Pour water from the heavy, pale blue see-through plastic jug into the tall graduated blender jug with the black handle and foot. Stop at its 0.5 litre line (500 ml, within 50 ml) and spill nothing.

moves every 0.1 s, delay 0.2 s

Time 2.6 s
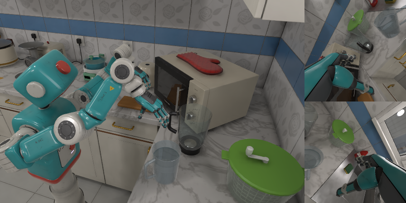C534 R502590365500600500595500470063t510492581i514569582m503570583r492570580l481569568e448591358 L488610451500600500404500530064t510508581i514431582m503430583r492430580l481431568e442613479

Rt533531496i505518490m500516496r498509497l498503498
Rt535551483i507522484m501525490r496519490l493507494
Rt522553477i507518484m501527484r494521486l489511490 L498500499
Rt506538480m501518486r495519484l490511489
Rt498520488i502506493m501509490l492506492
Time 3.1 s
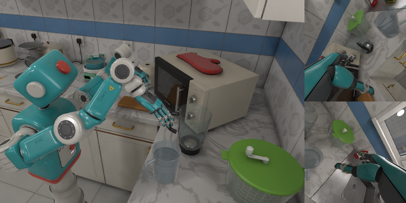C534 R502590365500600500595500470051t546528575i519588571m503590577r489583575l478572565e448591358 L488610451500600500404500530064t510508581i514431582m503430583r492430580l481431568e442613479

Rt497509494m500503496l495504494
Rt497504497
Lt502499500i500499500
Lt520486501i501494497m500495499r500499500
Lt537467494i502483490m500488497r499492497l499498499
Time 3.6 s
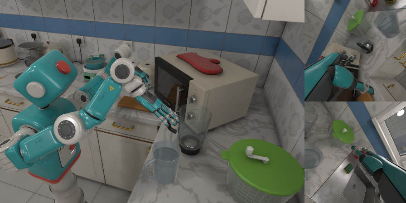C534 R502590365500600500595500470033t546557557i522596562m504603564r485598561l467582554e448591358 L488610451500600500404500530064t510508581i514431582m503430583r492430580l481431568e442613479

Lt537448481i503477484m500478492r498487494l496494495
Lt515441470i503480484m500475487r497478486l494490491
Lt492451472m500481488l494490490
Lr499492494
Lt491490495i500499499m500498498r499496496l498497497
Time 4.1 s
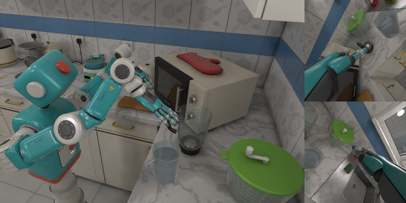C534 R502590365500600500595500470033t545557557i522596562m504603564r485598561l467582553e448591358 L488610451500600500404500530034t552451561i517409569m503405573r489412571l477425563e442613479

Li499509506m500504503r500500499
Lt501502502i499525508m500521510r501510506l500504503
Lt502503502i498533504m501536508r502528509l502516507
Lt503503501i499529496m501535502r502535504l504528504
Lt502502501m500525495r502528498l504527498
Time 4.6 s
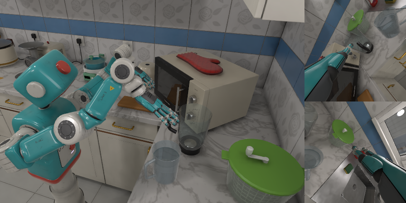C534 R502590365500600500595500470033t545557557i522596562m504603564r485598561l467582553e448591358 L488610451500600500404500530006t540434551i516424575m503412576r489412570l475423561e442613479

Lr501515496
Lr500506498
Lr500504498l500503498
R497501498501500500500
R496503498503500500500 Lr500501499
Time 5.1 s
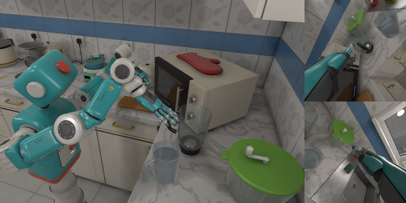C534 R502590365500600500595500470033t545557557i522596562m504603564r485598561l467582553e448591358 L488610451500600500404500530000t542437552i515447570m503445573r491447571l479453561e442613479

R494506498506499500500
R493510496510499499500e507517480
R491514495514498500500e505520470
R488518494517498501500e503525468
R487520494519498501500e502528471
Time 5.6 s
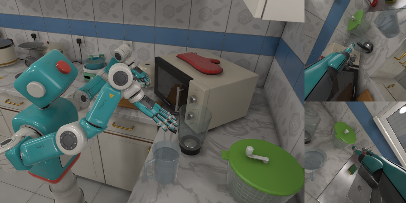C534 R500593365500599511596503471033t545557557i522596562m503603564r485598561l467582553e450596353 L488610451500600500404500530000t542437552i515447570m503445573r491448570l479455560e442613479

R488520494520498500500e500528473
R489519495520497500500e496527473
R489519495519497500500e493527475
R488520494519498500500e490528475
R488520494519498501500e488527477
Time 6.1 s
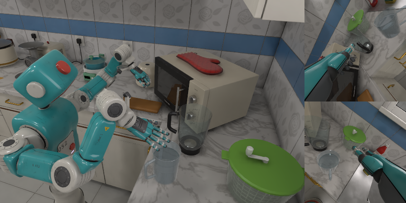C534 R495603363497590544597513479033t545557557i522596562m503603564r485598561l467582554e450610337 L488610451500600500404500530000t542437552i515447570m503445573r491448570l479455560e443613479

R489520495519498501500e486526479
R489519495519498500500e485528483
R489519495518498500500
R490520495519497500500
R491523497519497500500
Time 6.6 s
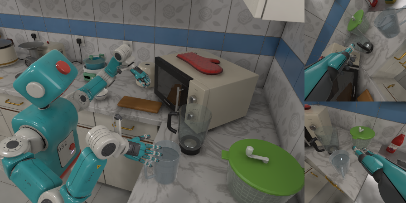C534 R490613361494569572597520488033t545557557i522596562m503603564r485598561l467582554e443625324 L488610451500600500404500530000t542437552i515447570m503445573r491448570l479455560e443614479

R492527500519498501500
R494531504519498501500
R497536509519498500500
R499541513519498500500
R500543515519498500500
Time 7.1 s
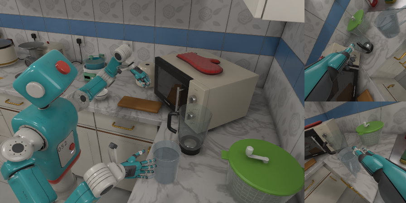C534 R486627362490540591597523500033t545557557i522596562m503603564r485598561l467582554e434644323 L488610451500600500404500530000t542437552i515447570m503445573r491448570l479455560e443614479

R500542514518498500500
R500538512516498500500
R500529510512498500500
R499519507508499500500
R499510503504500500500
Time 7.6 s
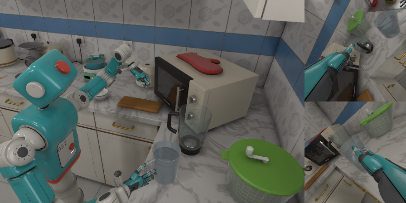C534 R487648370486509599597522511033t545557557i522596562m503603564r485598561l467582554e424660334 L488610451500600500404500530000t542437552i515447570m503445573r491448570l479455560e443614479

R499504501
hold
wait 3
R498499499
R497498498
hold
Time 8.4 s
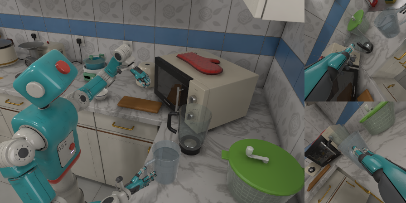C534 R487652371486504599597521513033t545557557i522596562m503603564r485598561l467582554e423662337 L488610451500600500404500530000t542437552i515447570m503445573r491448570l479455560e443614479

hold
hold
R497499502
R495499505
R492499508
R490499510
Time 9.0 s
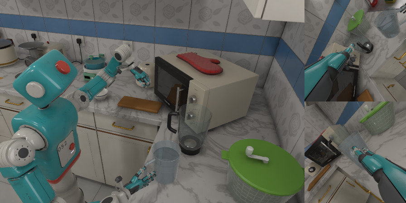C534 R486651371486504599597521513033t545557557i522596562m503603564r485598561l467582554e422662337 L488610451500600500404500530000t542437552i515447570m503445573r491448570l479455560e443614479

R491500511
R492500511501501500500
R492499511501503500500
R491499513500505500500r499499502
R491499516500506500500e491505504
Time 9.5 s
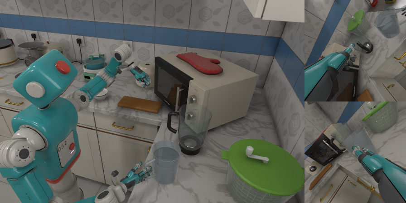C534 R483651377487504599597521512033t545557557i522596562m503603564r485599560l467582554e419665339 L488610451500600500404500530000t542437552i515447570m503445573r491448570l479455560e443614479

R492500517500506500500r499498503e491504501
R493500516500506500500e493503503 L499500498499499499500
R494499515500506500500r500497504 L500500496498498498500
R495499515501506500500e496503506 L502501494496496497500
R496500516501506500500e497502503 L503501491494494495500
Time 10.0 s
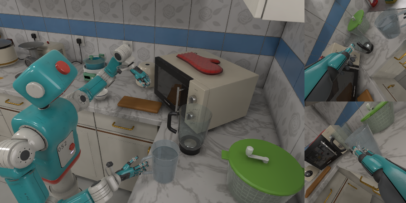C534 R480651385498504600598521502033t545557557i522597561m503603564r485599560l467582554e414667341 L488610451500600499404500529000t542437552i515447570m503445573r491448570l479455560e443614479

R497500516500506500500r500497503e499501504 L505501487492491493500
R498499517500506500500r500497503e500501506 L507501484490489491500
R498499518500506500500e501502509 L508502482489488491500
R499499518501506500500r500498503e501502511 L508503481489488491500
R500499516501506500500e502502512 L508503481488488490500
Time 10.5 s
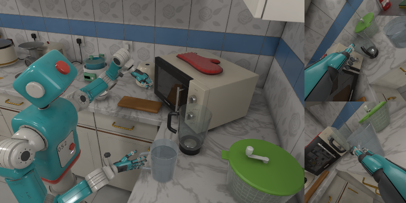C534 R479651393509504599597521490033t545557557i522596562m503603564r485597561l467582554e411669344 L491611445511599488402513515000t542437552i515447570m503445573r491448570l479455560e445618478

R501499515500506500500e503501512 L508502481488487490500
R502499515500506500500e503501513 L508502482488487491500
R502499515500505500500e503500513 L508502482489488491500e501495500
R501500512500504500500l501500501e503500510 L509503482489488490500e507499496
R500500507500503500500r501499502e503500505 L509503481488487490500
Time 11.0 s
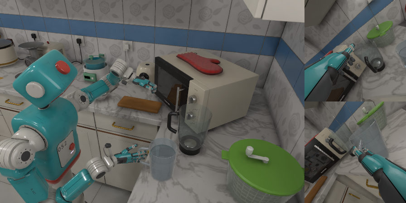C534 R480651402521504598595521479033t545557557i522596562m503603564r484597562l467582553e411670350 L497612435532591473405530488000t542437552i515447570m503445573r491448570l479455560e446620477

R499500498e502500495 L509503480488487490500
R498499489i500497504m500495506l501497504e502498485 L509502480489488491500
R497497480502499499500i499494507r500500499l501495506e503495473 L508502480489488491500
R499494474503497497500 L508502480488487490500
R504489472506495494500i500499501m500497503l500499501 L508502481489488490500
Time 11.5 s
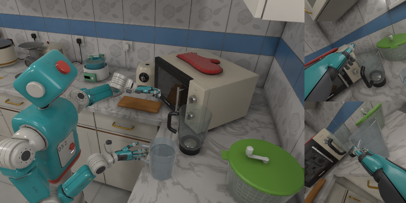C534 R481651403525504597594521474032t545557557i522596562m503603565r485596564l468581555e412670350 L504614425554576465418541460000t542437552i515447570m503445573r491448570l479455560e455625471

R509484473509493493500m500499501 L508502483490489491500
R509484479508494494500t500501500i500499501m500497503r499500500l500499500 L505502487492491493500
R506487485506495495500t499502500i499494505m500492507r500497503l501497503 L501502491494494495500
R505489489505495495500t498502499i499490508m501487509r501493507l502493506 L499503494496495496500
R504488495506494495500i499490507m502486508r501491508l503492506e522464469 L499503494496495497500
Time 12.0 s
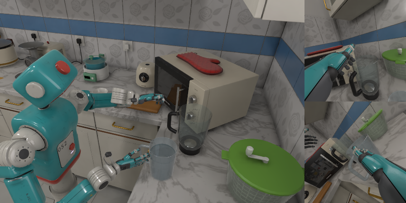C534 R484646390517491598598515485027t545557557i522592567m502596573r485595565l468578559e417662332 L509615416573560466435543437000t542437552i515447570m503445573r491448570l479455560e464633459

R504490494506495496500t501499500i501504497m502509493r500499501l499502498 L500503493496495497500
R510489481506497495500m501513491 L497507491494493495500
R514484472509496493500m500514490 L492513489491491493500
R511482476509493492500i500502498m500511490 L487518488490489491500
R505487487506493494500m500506493 L482522488489488490500e492534473
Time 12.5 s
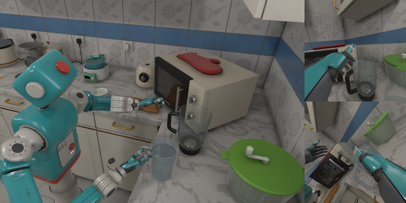C534 R487640384508480598599508494020t545558557i522589570m504589579r485590570l469575561e428640316 L509617412580551468445541427000t542437552i515447570m503445573r491448570l479455560e466637453

R502492495503496497500m500501499 L477525489488488490500e482544467
Rm500498502 L475528490488487491500e475543469
R498498502501499499500 L474528490489487491500e473534474
L475527490489487490500e472528477
L476527489488487490500e471524478
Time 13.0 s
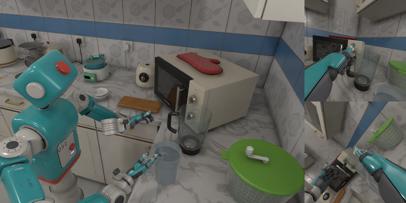C534 R491634376498470595600500502027t545558557i522590569m504599570r485591569l468577560e432630315 L500629406593531479469531410000t542437552i515447570m503445573r491448570l479455560e460654439

L476527489488487490500e470520478
L476526490489487490500e469517479
L476526490489488490500e469514479
L479523491490489491500e472509480
L483519492492491493500e476505483
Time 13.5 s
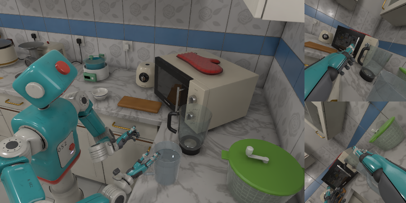C534 R491634376497470595600500502026t545558557i522590568m504597572r485591569l468577560e433630315 L488643400599511497495515401000t542437552i515447570m503445573r491448570l479455560e444667428

L487514495494494495500e482503487
L492509498496496497500e489502491
L496504500
L498501501499499500500
L499500501
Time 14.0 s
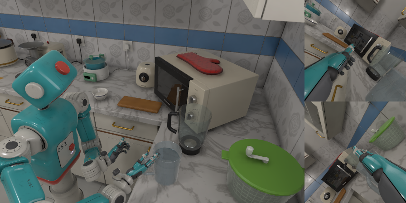C534 R491634376497470595600500502026t545558557i522590568m504597572r485591569l468577560e433630315 L480652396599500511511501401000t542437552i515447570m503445573r491448570l479455560e432670420

hold
hold
hold
hold
R499500503 L499499502
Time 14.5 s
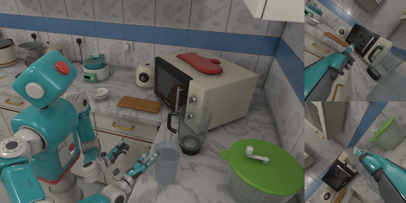C534 R491634376498470595600500502026t545558557i522590568m504597572r485591569l468577560e433630315 L479653396599500512512500401000t542437552i515447570m503445573r491448570l479455560e432670419

L498499503
hold
R499499502
hold
hold
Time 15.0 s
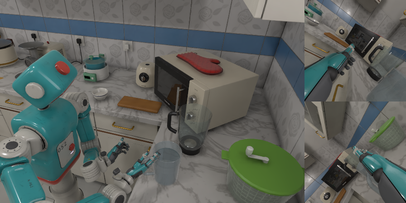C534 R491634377498470595600500502026t545558557i522590568m504597572r485591569l468577560e433630315 L479653397599500512512500401000t542437552i515447570m503445573r491448570l479455560e432670420

R498499501498501502500
R497499501497502504500
R497499500494503507500
R496499500491505511500
R495498500490506513500
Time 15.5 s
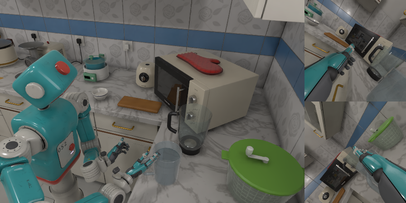C534 R491634377500472596600502501026t545558557i522590568m504597572r485591569l468577560e432630314 L479653397599500512512500401000t542437552i515447570m503445573r491448570l479455560e432670420

R495499501490506513500
R494499502490505513500e486529502
R494499502489505514500e490529506
R495498500489507514500
R496498500489507513500
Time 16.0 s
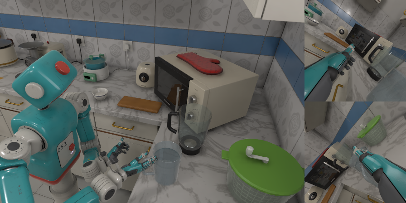C534 R489634376513490599597524490026t545558557i522590568m504597572r485591569l468577560e426635311 L479653396599500512512500401000t542437552i515447570m503445573r491448570l479455560e432670420

R496498500489507513500
R496498501489507514500
R496499502490505514500
R497501503490503514500
R499505506492500515500
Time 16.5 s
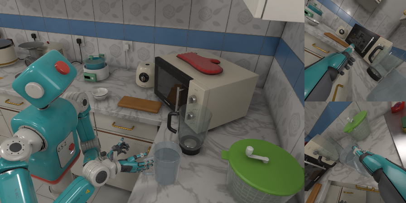C534 R488634375525515596586543471026t545558557i522590568m504597572r485591569l468577560e426636312 L479653397599500512512500401000t542437552i515447570m503445573r491448570l479455560e432670420

R501509508494497516500
R503511510496496517500
R503510510496495517500
R502511510496495517500
R502511511497495516500
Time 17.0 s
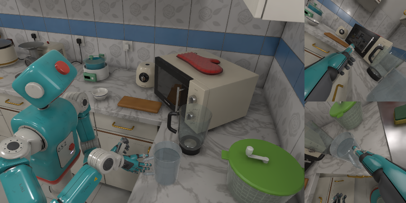C534 R488638378517533593571561465026t545558557i522590568m504597572r485591569l468577560e433631316 L479653397599500512512500401000t542437552i515447570m503445573r491448570l479455560e432670420

R502508509497496513500
R501505506498497509500
R499502503
hold
R499500500500500500500
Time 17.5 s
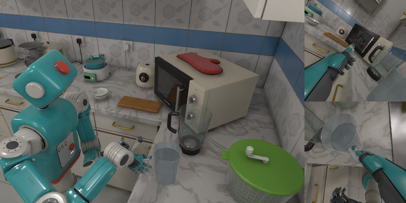C534 R489643382500540591556576467026t545558557i522590568m504597572r485591569l468577560e440629322 L479653397599500512512500401000t542437552i515447570m503445573r491448570l479455560e432670420

hold
hold
R498499503
R497499505
R497500508
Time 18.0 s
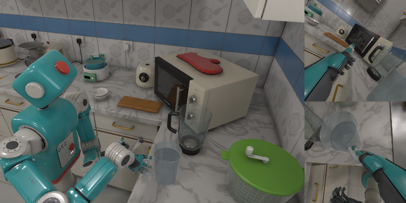C534 R489644382499540591555576467026t545558557i522590568m504597572r485591569l468577560e440629322 L479653397599500512512500401000t542437552i515447570m503445573r491448570l479455560e432670420

R497500511
R497499514500503500500
R497499515500506500500
R497500517500508500500
R498500518500509500500 L499499501
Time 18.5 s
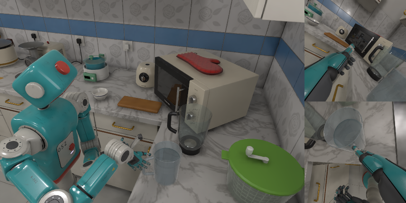C534 R488644386501540591555576466026t545558557i522590568m504598571r485591569l468577560e442629324 L479653397599500512512500401000t542437552i515447570m503445573r491448570l479455560e432670420

R499500518500509500500m500498502
R500499517500508500500r501500500e508496511
R501499517500508500500
R502500517500509500500i500499501m499498502r502500500
R503500517500509500500i501498501
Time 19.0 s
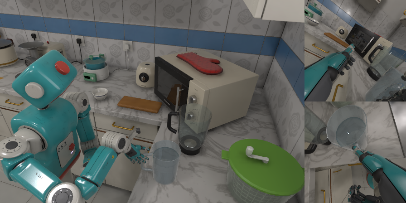C534 R488644394515541590549576458027t545558557i521591568m504598571r484591569l468577560e445629329 L479652396599500512512500401000t542437552i515447570m503445573r491448570l479455560e432670420

R504499516500508500500r503501499
R505499516500508499500
R505500514500508499500r504501499
R504500511500506499500
R502499507500504500500m500499501r505501500
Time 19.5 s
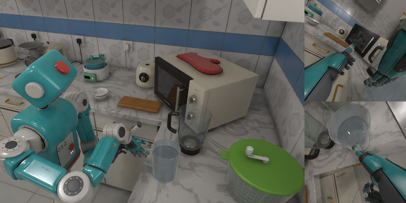C534 R491643402529541587541576450025t545558557i522590569m503597572r484591569l468577560e449628337 L479652397599500512512500401000t542437552i515447570m503445573r491448570l479455560e432670420

R499499500
R496498492i500498502r503494505l501497503
R492496482500499499500m500500499r502489508l503492506
R488493474501498498500i499499501m500501499r500488508l503491506
R486490466503498496500l502494504e483499466
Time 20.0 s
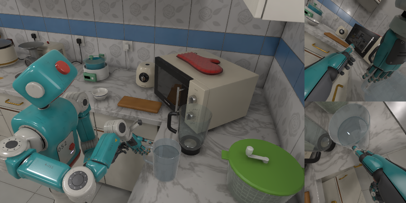C534 R492643404535541584537577448025t545558557i522589569m503596573r487591570l468576560e450628339 L479652397599500512512500401000t542437552i515447570m503445573r491448570l479455560e432670420

R487487462504497494500i499499501m500499502r499500500l500499500e477498461
R489486464504496493500t499500500i500496503m500495504r500497501l501497502
R492489469505495492500t498501500i499492506m500490507r501492503l502494503
R497493476507493489500t497502499i499488507m500486508r502486505l503491504
R502495481508492487500t497503499i498487507m500485508r502484504l503491503
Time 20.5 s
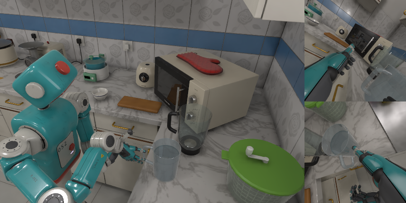C534 R486638386534534588546576453023t545558557i521587571m503595574r487580577l471568566e441627322 L479652397599500512512500401000t542437552i515447570m503445573r491448570l479455560e432670420

R504496483508492486500t497503499i498488505m500485507r501486503l502492502
R504496484509492485500t503498501i500501499m500499500r499510497l498506498
R504497485509491485500m500504498r498515496l497508497
R504497486509491485500
R505497486509491485500t501499500
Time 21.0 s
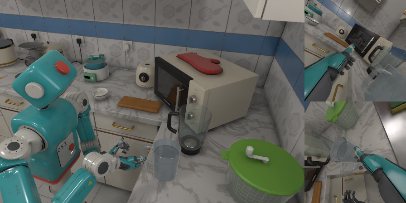C534 R487635375526513596568568472003t542561556i519571580m503576585r489563582l474558570e428632312 L479652396599500512512500401000t542437552i515447570m503445573r491448570l479455560e432670420

R505496486509492485500
R505496486509492486500
R504496487508492486500
R504496487508492486500
R504496486509491485500
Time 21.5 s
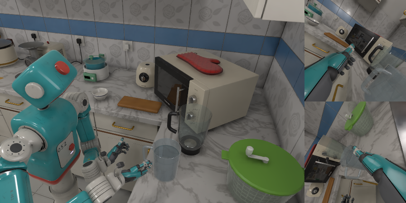C534 R490632367511491599586550495011t545558557i520577577m503582582r487577578l472565567e422637311 L479652396599500512512500401000t542437552i515447570m503445573r491448570l479455560e432670420

R505496486509491485500
R504496487509492486500
R503497491507494489500
R501497494504496492500
R500498498502498496500
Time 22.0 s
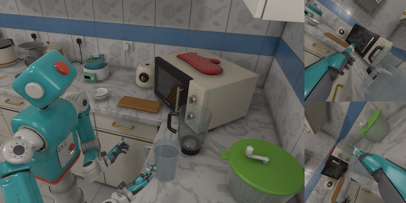C534 R492630358492474596595526515012t545558557i520577577m503582582r487577578l472565567e425647319 L479652396599500512512500401000t542437552i515447570m503445573r491448570l479455560e432670420

hold
hold
L505499502
L512499502500499500500e504498495
L520499503500498500500
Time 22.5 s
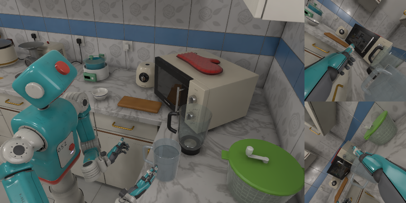C534 R493630357486470595596518520012t545558557i520577577m503582582r487577578l472565567e427648321 L479652396599500512512500401000t542437552i515447570m503445573r491448570l479455560e432670420

L525499504500497500500
L527499504
L526499504499498500500
L521499504
L516499504
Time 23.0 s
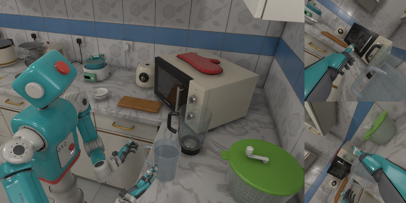C534 R493630357487471595596518519012t545558557i520577577m503582582r487577578l472565567e427648321 L490652397599500515515501401000t542437552i515447570m503445573r491448570l479455560e437668418

L514499503
L513499502
L509499497
L505500493e510494493
L502500492e511494494
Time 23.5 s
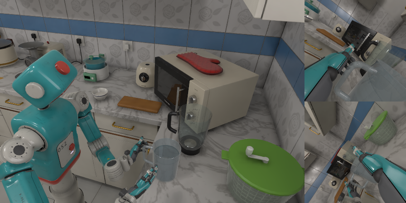C534 R493630357487471595596518519012t545558557i520577577m503582582r487577578l472565567e427648321 L500652399599500516516500401000t542437552i515447570m503445573r491448570l479455560e442666416

L501499494e509495496
hold
hold
hold
Li499509495m500509495r501509495l501507496
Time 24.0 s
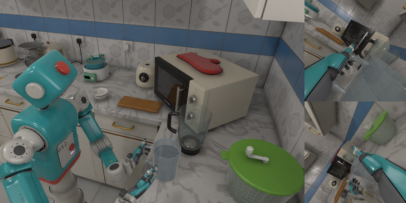C534 R493630357487471595596518519012t545558557i520577577m503582582r487577578l472565567e427648321 L502652395599500516516500401000t542437552i515447570m503445573r491448570l479455560e446664414

hold
Li500508495m500509495r500509495l501506495
Li500507494m501508494r500507494l500502498
Li500506494m501507493r500506493l500499501
R498499501 Li500505494m500506493r500505493
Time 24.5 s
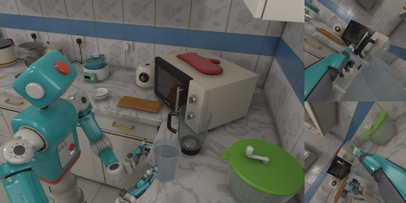C534 R493630357487471595596519519012t545558557i520577577m503582582r487577578l472565567e427648321 L502652395599500516516500401000t542437552i515455565m503453568r492457565l480461556e445664414

Li500504493m500505493r500504493
Li500504493m500504492r500504493
Li500504493m500504492r500504493
Li500504493m500504492r500504492
Li500499501m500504492r500504492
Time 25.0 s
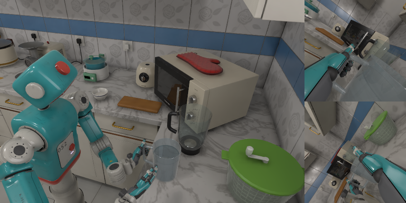C534 R493630356487471595596518519012t545558557i520577577m503582582r487577578l472565567e427648321 L502652395599500516516500401000t542437552i515463555m503463557r492465554l480460557e445664414

Li500500499m500501499r500500499l500501499
Lt499500500i500500499m500500499r500500499l500502499
Lt498499500i500501498m500500498r500500499l500502498
Lt497499500i500501497r500500498l500503498
Lt497499499i500501497m500500497r500500497l500503497
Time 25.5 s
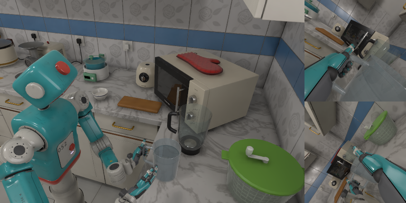C534 R493630356487471595596519519012t545558557i520577577m503582582r487577578l472565567e427648321 L502652395599500516516500401000t542437552i515465550m503467550r492468547l480461557e445664414

Li500501497m500500497
Lt497499499i500501496m500500496r500500497l500502498
Lm500500496r500500497
Lt498499500i500500496m500500496r500500497l501501498
Li500500496m500500496r500500497l501501498
